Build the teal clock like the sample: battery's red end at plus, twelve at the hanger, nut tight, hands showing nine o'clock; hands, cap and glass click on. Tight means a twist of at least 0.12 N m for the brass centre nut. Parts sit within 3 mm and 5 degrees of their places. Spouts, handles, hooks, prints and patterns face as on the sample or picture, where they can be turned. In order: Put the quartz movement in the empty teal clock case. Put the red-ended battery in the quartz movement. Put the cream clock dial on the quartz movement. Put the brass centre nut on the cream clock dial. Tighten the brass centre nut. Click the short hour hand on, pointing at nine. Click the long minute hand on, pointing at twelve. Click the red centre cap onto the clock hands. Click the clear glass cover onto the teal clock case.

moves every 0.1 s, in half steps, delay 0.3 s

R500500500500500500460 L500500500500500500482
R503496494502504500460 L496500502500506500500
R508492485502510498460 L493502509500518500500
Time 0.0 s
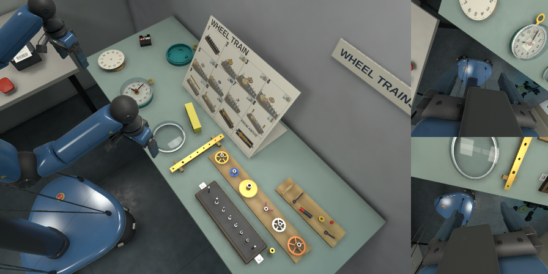C562 R444711350500600500587500451094e376673315 L374695433500600500587500451094e311661390

R516486466505522495500 L484508518500536500500
R528478446507536495460 L477512527500554500500
R536472431509546493460 L472514534500564500500
R541468424509550489471 L470516536500568500500
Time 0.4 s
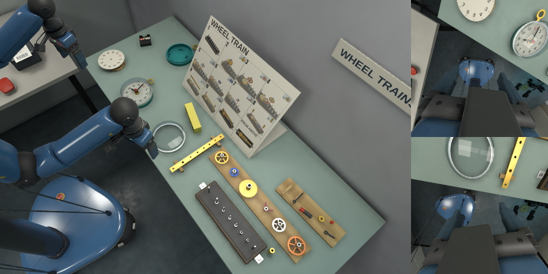C562 R446710348501600501584500446080e375673315 L373695434500600500582500442083e311661390

R538470429509548489500 L472516534500566500500
R533476440505540491500 L474514531500560500500
R523482457503528494500 L481510525502546500500
R515488474501516496500 L488506516502530500500
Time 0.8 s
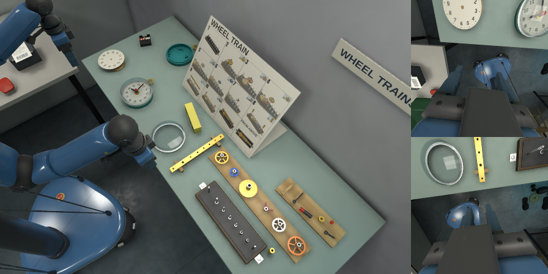C562 R454704333509599507561500420029e375674312 L367699441500600500545500411076e308661392

R506494487500508498500 L495502507500516500500
R501498496500504498500 L498500502
hold
R500500500
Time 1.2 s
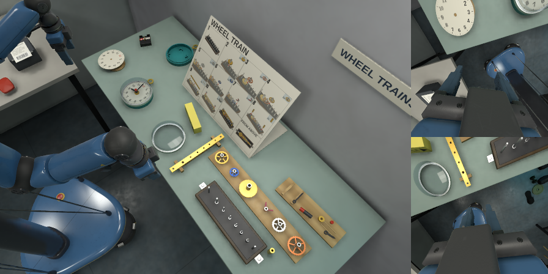C562 R458701324514599508545500410029e377673311 L363701446500600500516500401076e305662394

hold
B501499500
B504498499
B508496498
B513494497
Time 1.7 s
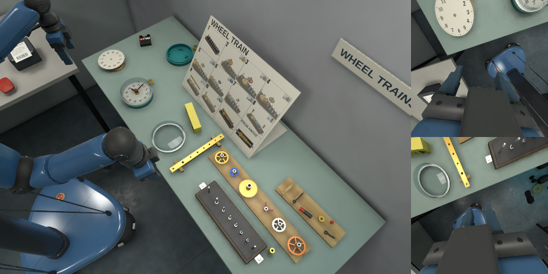C562 R458700324515599507544500410029e376673311 L363701446500600500515500401076e305662394

B517492496
B521490495
B524488494
B527486494
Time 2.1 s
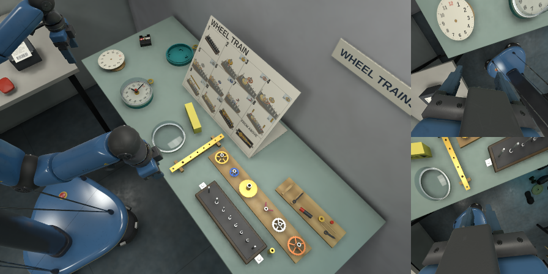C562 R462700325515599507543500410029e379673313 L367700448500600500515500401076e309662396

B529485493
B531484493
B533483492
B535482492
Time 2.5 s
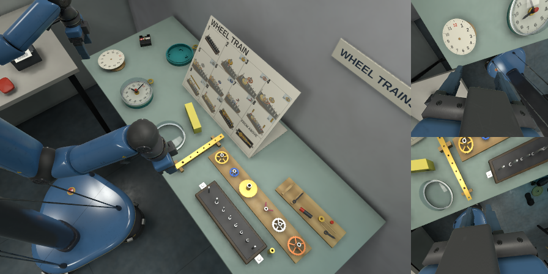C562 R474700330515599507541500409029e392673320 L382701455500600500513500401076e323662405

B537482491
B537481491
B537481491
B537481492
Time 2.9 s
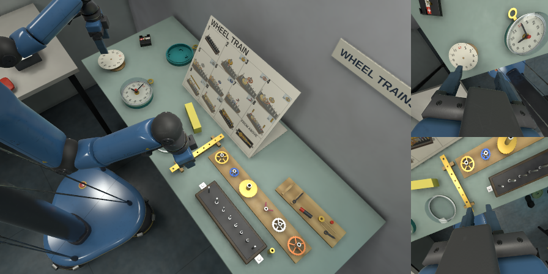C562 R487700335515599507539500408029e403673325 L398701461500600500510500401076e336662411

B536482492
B535483492
B533484492
B531484492
